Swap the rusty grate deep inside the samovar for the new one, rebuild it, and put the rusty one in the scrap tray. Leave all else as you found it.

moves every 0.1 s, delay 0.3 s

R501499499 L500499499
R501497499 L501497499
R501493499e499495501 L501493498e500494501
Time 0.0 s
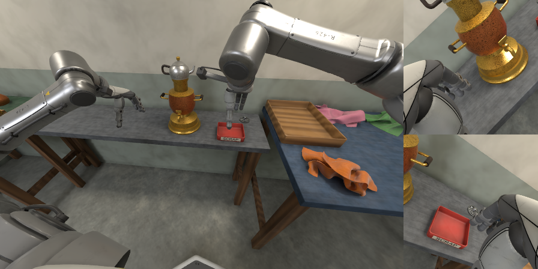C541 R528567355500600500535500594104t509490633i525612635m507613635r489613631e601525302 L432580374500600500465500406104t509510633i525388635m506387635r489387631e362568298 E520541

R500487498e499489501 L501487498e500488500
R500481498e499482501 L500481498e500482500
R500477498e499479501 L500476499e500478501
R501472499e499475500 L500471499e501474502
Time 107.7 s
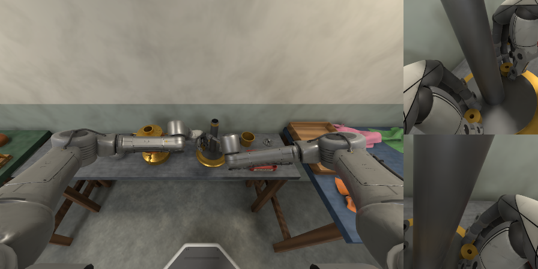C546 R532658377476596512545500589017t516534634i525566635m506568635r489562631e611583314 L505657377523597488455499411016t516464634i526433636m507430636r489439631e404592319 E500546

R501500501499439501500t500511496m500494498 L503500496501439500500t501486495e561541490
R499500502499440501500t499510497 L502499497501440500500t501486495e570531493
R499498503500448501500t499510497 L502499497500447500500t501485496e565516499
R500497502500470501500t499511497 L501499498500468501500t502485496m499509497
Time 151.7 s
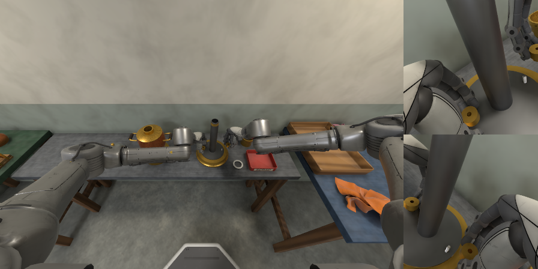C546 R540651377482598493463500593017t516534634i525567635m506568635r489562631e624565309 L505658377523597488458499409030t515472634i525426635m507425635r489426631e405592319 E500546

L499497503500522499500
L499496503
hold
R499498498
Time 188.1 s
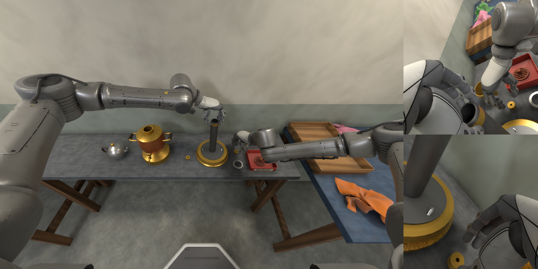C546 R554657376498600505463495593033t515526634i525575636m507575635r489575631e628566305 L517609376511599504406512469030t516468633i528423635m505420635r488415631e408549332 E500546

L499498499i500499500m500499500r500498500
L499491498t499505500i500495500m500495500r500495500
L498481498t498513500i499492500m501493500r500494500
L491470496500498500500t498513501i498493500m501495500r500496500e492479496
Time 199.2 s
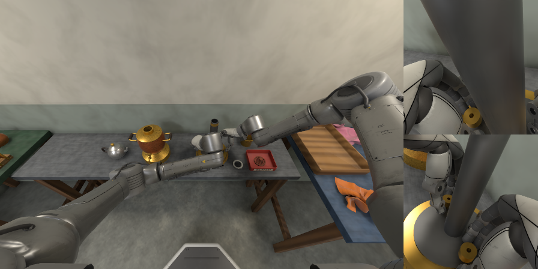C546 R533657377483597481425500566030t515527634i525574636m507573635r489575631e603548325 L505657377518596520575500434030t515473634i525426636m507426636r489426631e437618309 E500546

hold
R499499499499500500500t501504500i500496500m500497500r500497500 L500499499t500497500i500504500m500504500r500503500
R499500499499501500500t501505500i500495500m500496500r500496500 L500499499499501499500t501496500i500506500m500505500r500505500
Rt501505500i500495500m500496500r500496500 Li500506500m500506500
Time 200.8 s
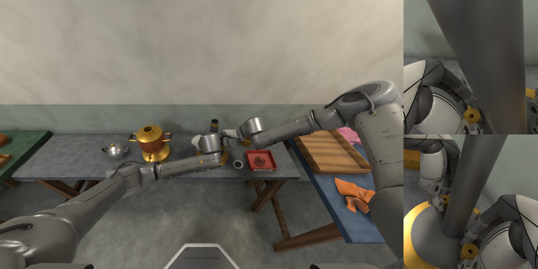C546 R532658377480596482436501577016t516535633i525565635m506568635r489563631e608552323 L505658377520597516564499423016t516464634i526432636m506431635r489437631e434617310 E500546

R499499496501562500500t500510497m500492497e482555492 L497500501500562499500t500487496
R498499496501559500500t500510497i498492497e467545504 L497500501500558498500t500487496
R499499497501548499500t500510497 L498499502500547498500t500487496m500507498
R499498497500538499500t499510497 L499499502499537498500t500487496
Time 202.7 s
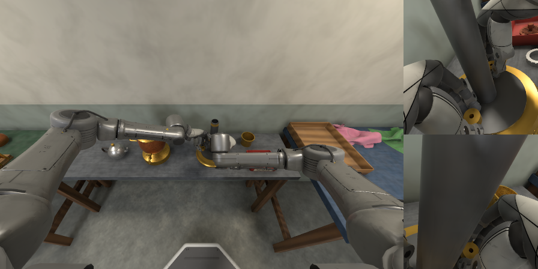C546 R532658377483596520577500563017t516536633i525567635m506571635r489563631e600598312 L505658377518596479422501437017t516465634i526432636m506431636r489438631e408573328 E500546

R501499499500470500500t499496500i499503500m500504500r500504500e529481495 L500500496499470501500t499504500i499497500m500496500r500495500
R501499499500464500500i499503500m500503500 L500499496500464500500t499505500i499495500m500495500r500492500
R502499500500455501500i499503500m500501500e534470493 L501499497501455500500i499495500m501495500r500491500
R502498502500445501500r500501500 L502499497501446500500t500503500i500498500m501499500
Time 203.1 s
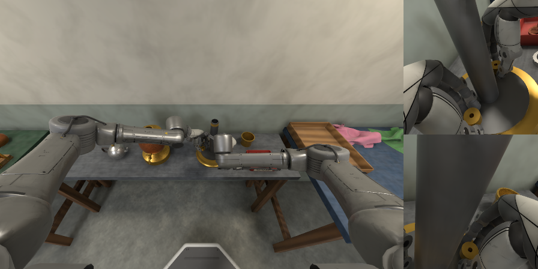C546 R532658376481596518569500573021t516534634i526569635m506572636r489564631e604596311 L505658377520596481431499428021t516467634i526430635m506429635r489436631e406579325 E500546

R503499502500440501500e525453501 L503499497501441501500m500501500e541550484
R501499501499440501500t500499500r500502500 L503499497501440501500i500501500
R500499502499448502500r500503500 L503499498501447501500e557529495
R498499502500457502500t500499500m500502501 L501501498500457501500
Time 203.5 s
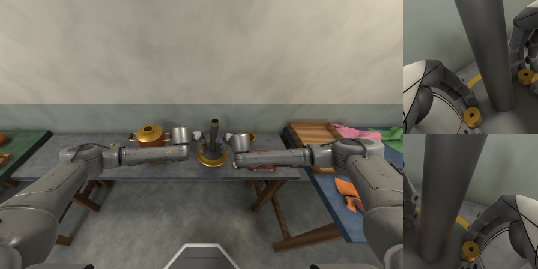C546 R532658376475597500503501600027t515531634i524573635m506573635r489568631e619579309 L505657377528596498496499400031t515472634i525425635m507424635r489426631e411606314 E500546

R497499502500462502500t500499500 L501499499500462501500
R498497502500473500500m500504502 L500499498500472501500
R501497502500487499500m501504502 L500499498500486501500
R501498500m500501500r500503501
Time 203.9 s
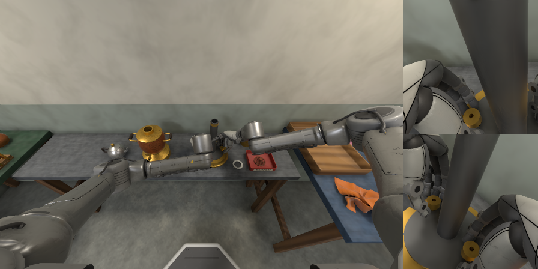C546 R532659376479596483438500578027t515530634i524573635m506571634r489570631e609554322 L505658377522596516561499421030t515472634i525426635m506426635r489426631e431616311 E500546

Rt500499500r500504500
R499499498500500500500t500499501i500501501m500499500r500500501 Lt500501500
Rt500502501i500498501m500496500r500495500 L500499499t500498500i500504500m500504500r500504500
Rt501504500i500496500m500495500r500495500 L500499499501501501500t501496500i500505500m500505500r500505500
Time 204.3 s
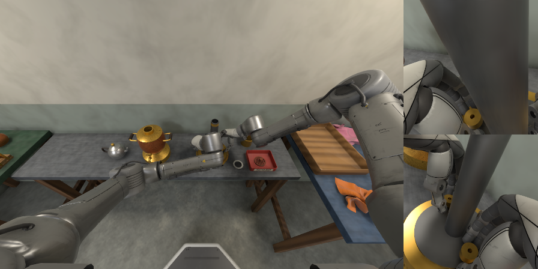C546 R533658377483596480425500566029t515529634i524573635m506575636r489572631e602546326 L505657377518596519575499434030t515472634i525426635m506426635r489426631e437617310 E500546

R499498499500501500500t501505500i500494500m500494500r500494499 Li500505500m500505500r500505500
Rt501505500i500494500m500495500r500494500 L500499499i500505500m500505500r500505500
Ri500495500m500499500 Lt500497501i500501500m501500500r500505500
Rt500500499i500498499m500498499r500496500 Lm500499500r500505500
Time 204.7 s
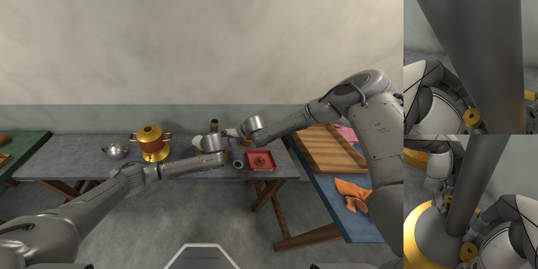C546 R532658377482596480425500566024t515531634i524571636m506571636r489568631e602547326 L505657377517596520575500433024t515470634i525430636m506429635r489430631e437617310 E500546

Rt500506498i500496498m500497498 Lt501497500r500505500
Rt501512497i499493498m500495498 Lt501494500r500505500
Rt501511497 Lr500505500
Rt501510497 Lt500496499i499504499m500502499r500498500
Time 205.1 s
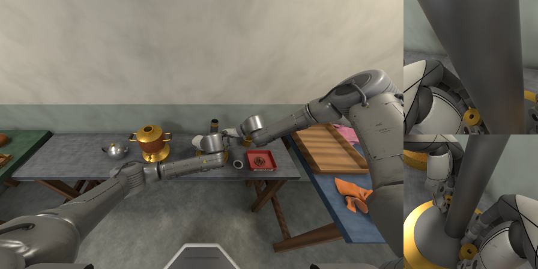C546 R532658377482596480425500566020t516533634i525568636m506569636r489562631e602547326 L506657377517596520575500433021t516467635i525430636m506429636r489435631e437617310 E500546

R499500497500509500500t500509497 L499499499500509500500t501491497i499508498m500505498r500497500e487495504
R499501496500524500500t500509498e543546474 L498499499500524500500t501486495i499511497m500506498
R500500494500535500500t501511497e549562464 L498499499500535500500t501486495m500506498
R501499495501544499500t501513496i499494498m500494498 L498499500500543500500t501485495i499511497m500506498
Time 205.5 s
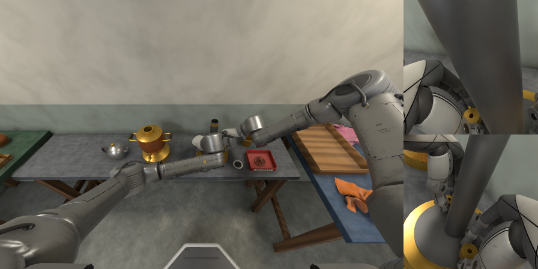C546 R532658377482596480426500567018t516534634i525567636m506569635r489562631e605549324 L506657377518596520574500433019t516465635i525430636m506429636r489438631e436617311 E500546

R500499496501553500500t501513496i499492497m500492497 L497499501499553499500t501486495e444470507
R499499496501559500500t500512496 L497499501499559499500t501486495r500501500
R498499496501562500500t500512496 L497499501499562499500t501486495i498508497e457448517
R498499496501556500500t500512496 L498499502499555499500t501486495
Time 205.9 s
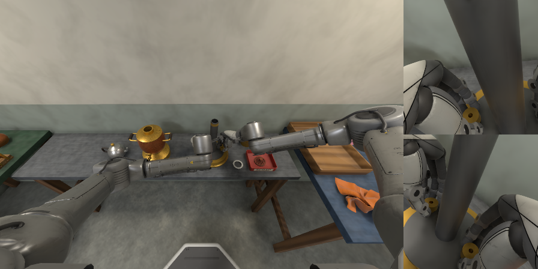C546 R532658376476597491469501595017t516536633i525567636m506570636r489562631e619574310 L505657377524597508531501405016t516463634i526432635m506430635r489436631e416608314 E500546

R499499496501545500500t500512496 L499498502499544498500t500486496
R499498497501536500500t500512496e466523508 L500498502500536498500t500486496e505446526
R499498497500533499500t500512496 L501498502500532499500t500486496
R500498498500524499500t500512496 L501497502500522500500t500485495
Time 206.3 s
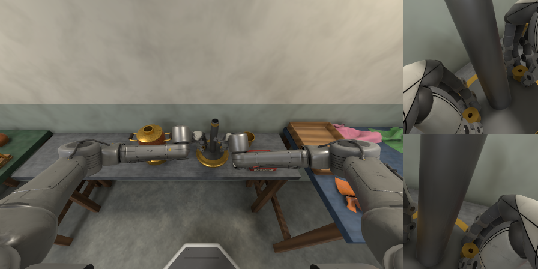C546 R532658377475596510540501592016t516536633i525567635m507570636r489562631e613590309 L505658377522597489459499409016t516463634i525433635m506430635r489437631e405593319 E500546

Rt500512496 L500497501500510500500t500485495m501505499
Rt500512496 Lt501484495i499507498m501504499
R500498497t500513496 Lt500484495
Rt500511497i499493498m500493498 Lt500486496m500504499
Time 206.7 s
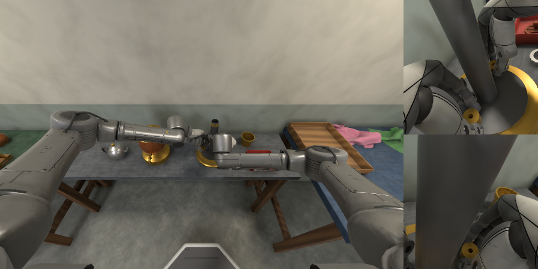C546 R532658377483596520577500564017t516535633i525566635m507569636r489562631e600599311 L505658377517596479423500436016t516464634i525433635m506431635r489437631e409571329 E500546

Rt500505499i499497499m500497499 Lt500494498i499503499m500502499
Rt500499500i499500500m500500499 L500498499500499500500t500501500i499500500m499500500
R499499497500499500500i500501500m500500499r500501500 L499498499500498500500i500499500m500499500r500499500
R500499497500497500500t500499500m500501500 L499498499500497500500t500501500
R500499497500488500500t500499500i500500499r500502500 L500499498500488500500i500499500m501499500r500498500e492525490
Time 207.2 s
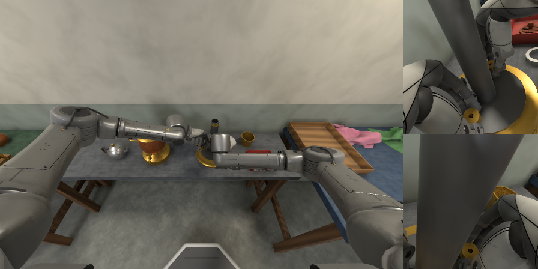C546 R532658377483596520577500564018t516535634i525567636m507570636r489562631e600599312 L505658377516596479422500437017t516465634i526433635m506431635r489437631e409571329 E500546

R501499499500476500500t500498500i500501499m500501500r500503500e524483498 L500500496500476500500t500502500i500499500m500498500r500497500
R501499499500467500500t499496500i499503500m500504500r500505500 L500500496500467500500t499505500i499495500m500495500r500494500
R501498500500460500500i499503500 L500500497501460500500t499506500i499495500m500495500r500491500
R502499500500451501500i500502500m500502500e536466492 L501500497501451500500r500492500
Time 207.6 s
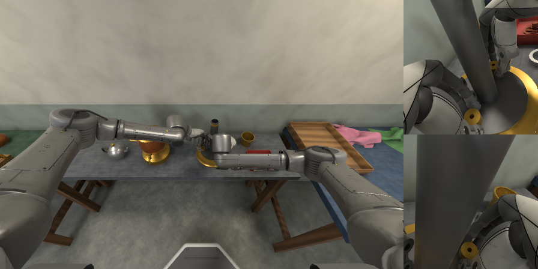C546 R532658376481596518570500572021t516534634i525570636m507572636r489563631e605596311 L505657377518596481430499429021t516467634i526430636m506429635r489436631e405580325 E500546

R502499502499443501500 L502500496501443500500i500499500m501500500
R502499502499439501500t500499500i500501500m500499500r500503500e519448507 L503499497501439500500i500501500m500502500
R501499501499443502500i500501500r500504500 L503499497501443501500
R500498502500453502500t500498500r500504500 L502499498501452501500e555525496
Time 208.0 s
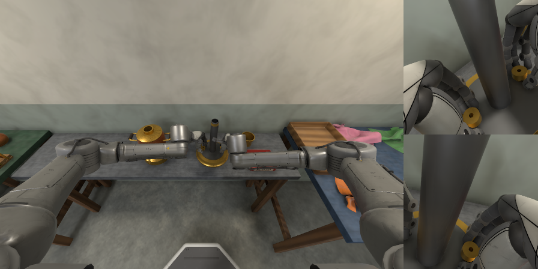C546 R532658376475597504516500599028t515530634i525573635m507575636r489568631e618582309 L505657377526596495484499401031t515472634i525425636m506424635r489427631e409603315 E500546

R498499502500461502500 L502500498501460501500
R497498502500466501500 L501499499501465501500
R500497502500477500500 L500499498501476501500
R501497502m500503501r500503501
